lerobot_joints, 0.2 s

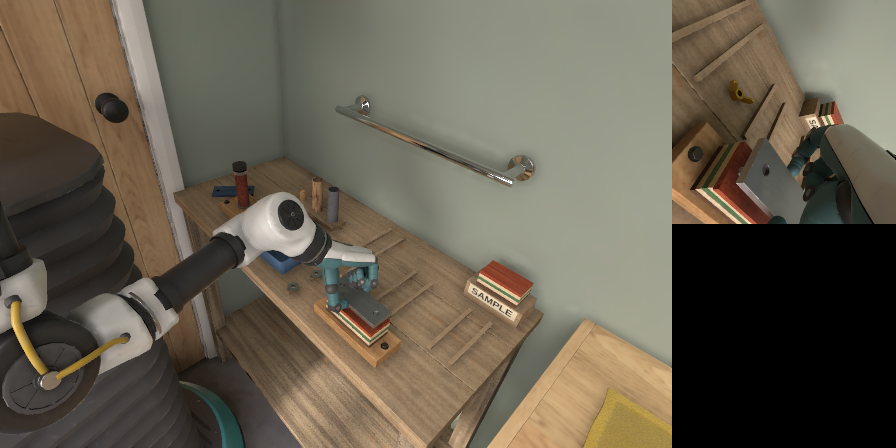R joints -17 19 106 -21 -61 22, 342 -419 74, -9 -44 -89, 97 -25 3, 24, tips 16 20 107, 18 74 108, 6 45 63, -10 43 56, -22 42 51. Torso joints 429. Base. Camera -67 -632 572, 68 44 -59, 57 -82 4
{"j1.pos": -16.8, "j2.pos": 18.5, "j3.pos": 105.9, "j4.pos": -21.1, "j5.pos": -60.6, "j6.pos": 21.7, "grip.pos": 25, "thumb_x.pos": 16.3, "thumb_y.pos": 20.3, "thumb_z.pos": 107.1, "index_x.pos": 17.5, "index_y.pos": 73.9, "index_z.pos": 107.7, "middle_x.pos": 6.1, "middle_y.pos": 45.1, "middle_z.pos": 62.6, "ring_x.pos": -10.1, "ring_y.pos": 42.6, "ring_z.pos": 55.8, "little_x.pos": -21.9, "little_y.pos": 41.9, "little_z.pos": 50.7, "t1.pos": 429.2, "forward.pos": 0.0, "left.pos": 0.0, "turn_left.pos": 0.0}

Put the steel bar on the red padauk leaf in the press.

{"j1.pos": -16.7, "j2.pos": 18.1, "j3.pos": 104.6, "j4.pos": -21.6, "j5.pos": -59.5, "j6.pos": 22.1, "grip.pos": 10, "thumb_x.pos": 16.5, "thumb_y.pos": 35.3, "thumb_z.pos": 101.6, "index_x.pos": 18.7, "index_y.pos": 59.2, "index_z.pos": 102.1, "middle_x.pos": 6.1, "middle_y.pos": 44.3, "middle_z.pos": 63.2, "ring_x.pos": -10.5, "ring_y.pos": 42.1, "ring_z.pos": 56.3, "little_x.pos": -21.3, "little_y.pos": 41.2, "little_z.pos": 50.8, "t1.pos": 429.3, "forward.pos": 0.0, "left.pos": 0.0, "turn_left.pos": 0.0}
